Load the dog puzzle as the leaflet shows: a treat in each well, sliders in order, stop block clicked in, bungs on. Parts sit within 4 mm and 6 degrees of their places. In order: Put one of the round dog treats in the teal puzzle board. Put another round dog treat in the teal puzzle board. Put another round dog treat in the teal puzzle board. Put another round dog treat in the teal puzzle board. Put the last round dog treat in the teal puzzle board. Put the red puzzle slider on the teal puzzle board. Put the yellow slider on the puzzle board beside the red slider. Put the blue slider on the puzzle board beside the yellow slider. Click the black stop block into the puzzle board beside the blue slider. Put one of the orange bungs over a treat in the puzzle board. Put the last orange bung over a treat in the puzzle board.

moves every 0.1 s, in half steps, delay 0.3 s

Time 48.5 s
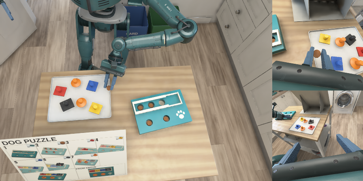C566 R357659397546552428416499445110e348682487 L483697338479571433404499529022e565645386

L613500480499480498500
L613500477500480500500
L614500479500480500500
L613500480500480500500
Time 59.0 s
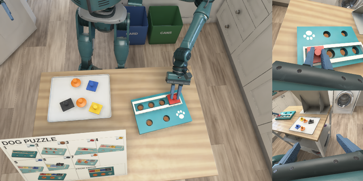C566 R357659396546552428416499445110e348682487 L563702329496570429400500506020e592637433

L499510498522500505500
L499510498521500506500
L499510498514500504500
L502506496
L502504493
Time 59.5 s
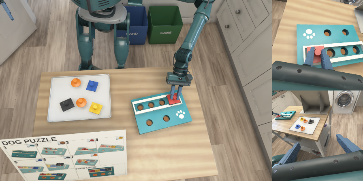C566 R357659397546552428416499445110e348682487 L563703329495576435400498506020e592637431

L500504497492500496500
L500506500483500495500
L501510502481500495500
L497510503483500495500
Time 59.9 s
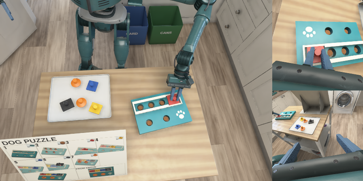C566 R357659397546552428416499445110e348682487 L563705328493580440400495506020e591638428

L490508500490500498500
L482506497
L485506497
hold
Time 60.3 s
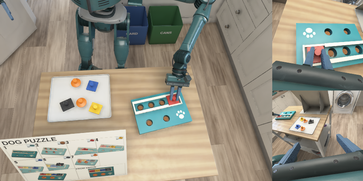C566 R357659397546552428416499445110e348682487 L563706329496572430400500506020e592638431

hold
L468506492
L435504483e492506455
L415504479e485508440
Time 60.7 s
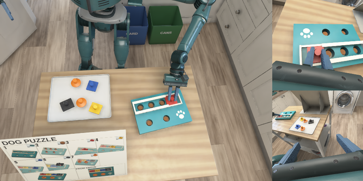C566 R357659397546552428416499445110e348682487 L561706328496570429400500506020e591638430

L411504477e480510434
L409504476e475508428
L409504476e470510429
L411504477
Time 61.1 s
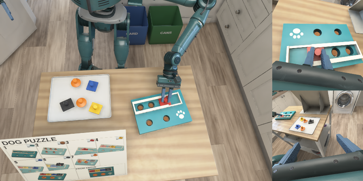C566 R357659397546552428416499445110e349682487 L550706325496571429400500506020e590639423

L417504480
L436504485
L456504490
L478504495
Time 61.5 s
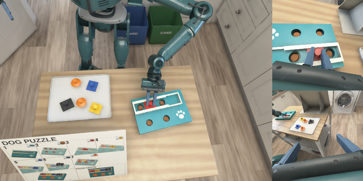C566 R357659397546552428416499445110e348682486 L530706320496571429400500506020e584642408

hold
hold
L500502500501500502514
L500502500501500502512
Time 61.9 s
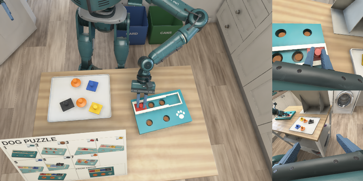C566 R357659397546552428416499445110e348683486 L521706318496571429400500506020e579644401

hold
L498494501
L493474501500502500500
L479454499500504500500
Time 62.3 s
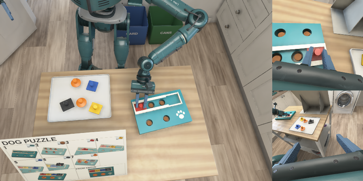C566 R357659396546552428416499445110e348683486 L520706318496571429400500505031e579644401

L446456497502508499500e484484474
L412470497500514500500e468486454
L398488498500518500500
L395496498500518500508
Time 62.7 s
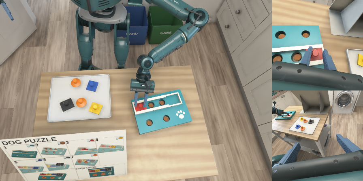C566 R357659397546552428416499445110e348683486 L519701318495571430400500507032e579642401

L393500499500516500500
L395500498500516500500
L395502498500518500500e440502451
L398504498500518500500e434502453
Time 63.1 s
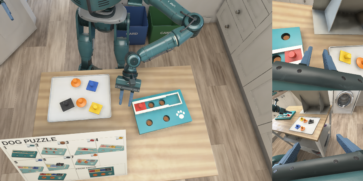C566 R357659397546552428416499445110e348683486 L498697318487571431402500519032e570641390

L405512500500516500500e437508461
L420520500500514500500e441514468
L448526499500510500500
L473528499
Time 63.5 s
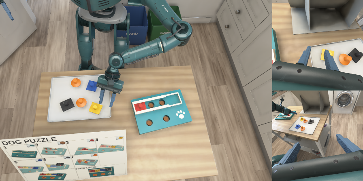C566 R357659396546552428416499445110e348682486 L476698317478571433405500531040e556643379

L490518500
hold
hold
hold
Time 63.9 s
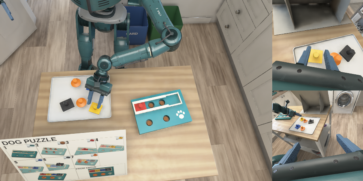C566 R357659396546552428416499445110e348683486 L463703317474571435407500537040e547646375

L500524500
L502544499
L502544499
L500528500500500500460
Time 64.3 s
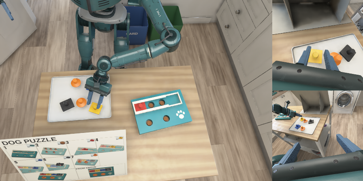C566 R357659397546552428416499445110e348683486 L463704317474571435407500537040e547646375

L500516500
L500508500
hold
hold
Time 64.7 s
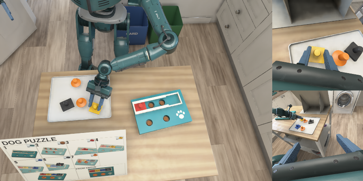C566 R357659397546552428416499445110e348683486 L463712317474571435407500537033e546651375

hold
L500496500
L503470500e506478498
L508440501e516464500
L531426503500496500500e533456509
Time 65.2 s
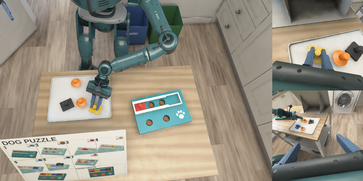C566 R357659397546552428416499445110e348683486 L463712317474571435407500537020e546652375

L558428507500490500500e550460521
L584450509500486500500e563470533
L600478512500484500500e569482544
L605492512500482500500e570490551
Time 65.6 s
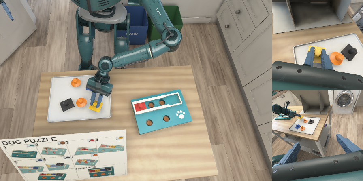C566 R357659397546552428416499445110e348682487 L466702318474571435407500536020e550646376

L611498513500482500500e567492557
L608502512500482500500
L608502512500482500500
L608500512500482500500
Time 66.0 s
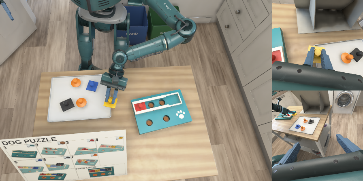C566 R357659396546552428416499445110e348683487 L486695320482571432403500525020e564641385

L609500514500482500500
L607500514500482500500e542492567
L609500514500482500500e537488568
L609500514500482500500e533490569
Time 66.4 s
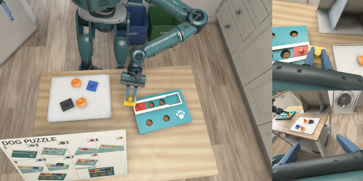C566 R357659396546552428416499445110e348683486 L510695322491571430401500512020e578640399

L608502512502482499500
L609502514502482499500
L604504513500482500500
L595514513499484498500
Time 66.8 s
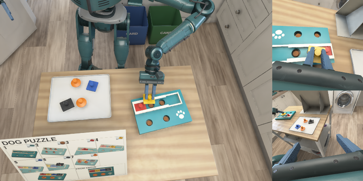C566 R357659397546552428416499445110e348683486 L533695325500571430400499499020e586638414

L583522510499486498500
L555530507500490500500
L527530504
L511520501
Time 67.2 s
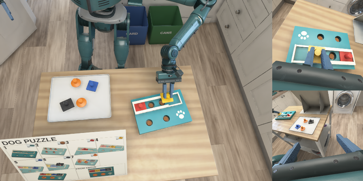C566 R357659397546552428416499445110e348683486 L555696328510571430401500486020e591638426

hold
hold
hold
L499504498511498504500
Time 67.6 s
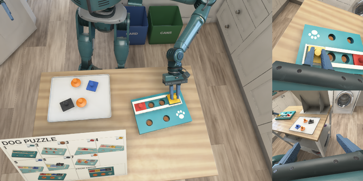C566 R357659396546552428416499445110e348683486 L564702329513571431402500482020e591638429

L499508498521498506500
L497510497519498505500
L500510497513500503500
L501508494506500501500
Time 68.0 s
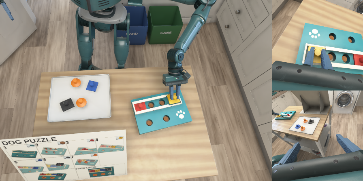C566 R357659397546552428416499445110e348683486 L564703329512575435402499481020e591638428

L503504495
L500504497493500498500
L500506500483500495500
L500508503481498495500
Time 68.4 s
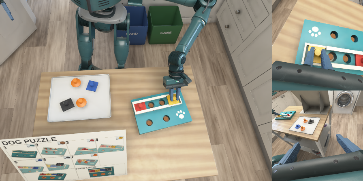C566 R357659397546552428416499445110e348683486 L564705328511580441402499481020e590638425

L500510503483500495500
L490506500490500498500
L482506497
L485504497
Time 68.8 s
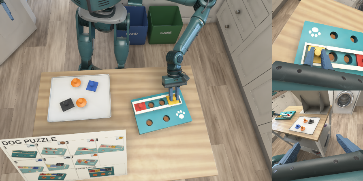C566 R357659397546552428416499445110e348683486 L563706329513573433402500480020e591639426

hold
hold
L472504494
L445504486
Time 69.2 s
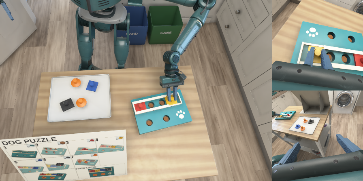C566 R357659397546552428416499445110e348682486 L561706328514571431402500480020e590639425

L427504480e483506444
L421504479e477506436
L424504479e474504436
L429504483e473510445
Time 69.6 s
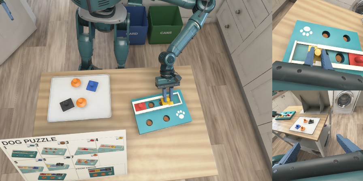C566 R357659397546552428416499445110e348683486 L554706326514571431402500480020e589640421

L446504487e480506460
L464504491
L482504494
hold
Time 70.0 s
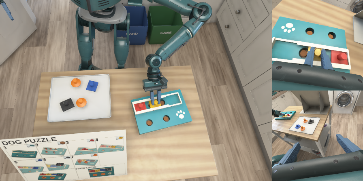C566 R357659397546552428416499445110e348682487 L538706322514571431402500480020e584642409

hold
L500502500501502502514
L500502500501502502512
hold
L498494501
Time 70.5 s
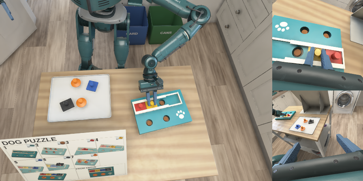C566 R357659397546552428416499445110e348683486 L535706321514571431402500480020e582642405

L493472504500502500500
L479452506500508500500
L455458514500520500500
L431474520500532500500
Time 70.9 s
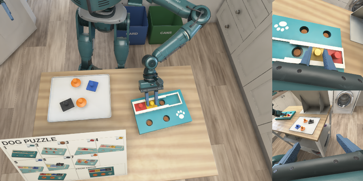C566 R357659397546552428416499445110e348683486 L535706321513571431402500481032e582642405

L419488524502536499500
L417496524502536499508
L417500524500538500500e488496482
L419502524500538500500
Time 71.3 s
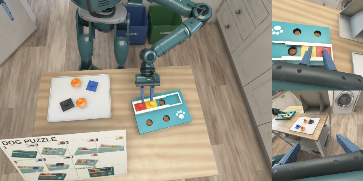C566 R357659397546552428416499445110e348683486 L526698324503571430400500495032e582640406

L421500526500536500500
L419500527501536502500
L419500527500536500500
L417502529502538499500e476496468
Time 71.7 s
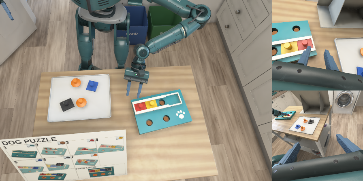C566 R357659396546552428416499445110e349682487 L508697330485572432402500522040e580640402

L419500527502538499500e475490466
L422498528500536500500e473492467
L422500528500536500500
L423502529503536500500
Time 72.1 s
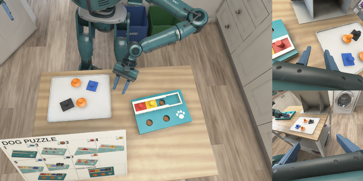C566 R357659397546552428416499445110e349682487 L490698336467572439412500548040e576640397

L420500529500536500500
L420504529500536500500e458494462
L426512527500534500500e457494463
L435518525500530500500e457494466
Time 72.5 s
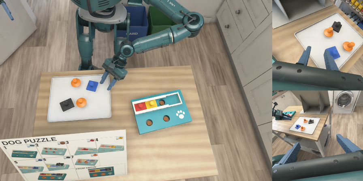C566 R357659397546552428416499445110e348683486 L474697342452573451428500570040e570639389

L455526518500522500500e468506477
L475526510500514500500
L489520506
hold
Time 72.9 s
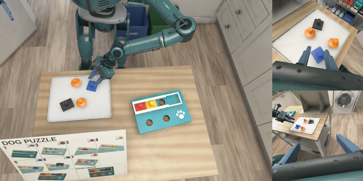C566 R357659397546552428416499445110e349683487 L459699347443573462446500584040e560638382

hold
hold
L503522500
L504544499
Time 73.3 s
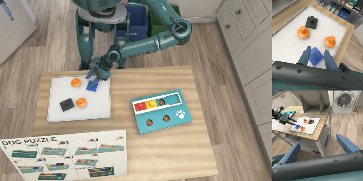C566 R357659397546552428416499445110e348683486 L454704349440573468453500588040e558640380

L504544499
L500530500500500500460
L500514500
L500506500
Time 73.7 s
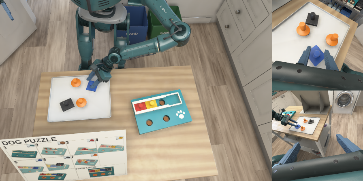C566 R357659396546552428416499445110e348683486 L455710349440573468453500588040e558643380

hold
hold
hold
L500496500
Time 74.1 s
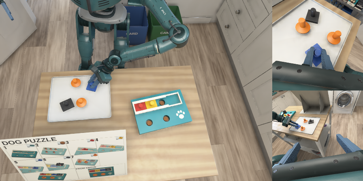C566 R357659397546552428416499445110e348683486 L455712349440573467453500588021e557646380

L503470500
L506440498500496500500e508456501
L525426493500486500500
L545430489500474500500
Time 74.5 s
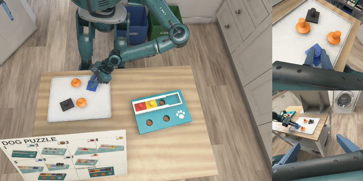C566 R357659396546552428416499445110e348683486 L455712349440573468453500588020e557646380

L561452486501468502500
L564476484500466500500
L566492483500464500500e532504530
L567498484500462500500e528504528
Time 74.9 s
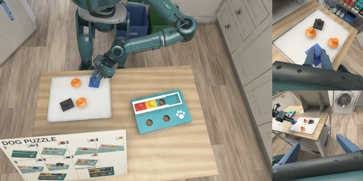C566 R357659397546552428416499445110e349682487 L462697348444573460442500581020e562638383

L567500484500464500500e530506530
L567500484500464500500e526506528
L567500484500464500500e520502525
L568502486500464500500e521502526
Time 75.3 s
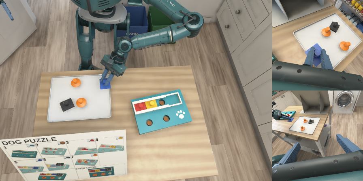C566 R357659397546552428416499445110e348683486 L476695344457573447422500563020e570639390

L570502487500464500500e517502525
L570500487500462500500
L568500486500462500500
L568500486500464500500
